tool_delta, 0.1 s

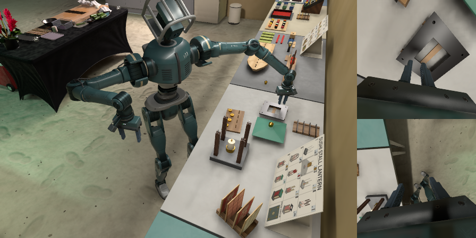R -241 762 744, 0 100 1, -96 0 27, 66. L 670 1014 1291, 0 100 -2, -100 0 2, 22. Base. Camera 1086, -2 66 75, 100 4 0

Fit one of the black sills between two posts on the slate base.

R500500500500500500500 L500500500 B481534443
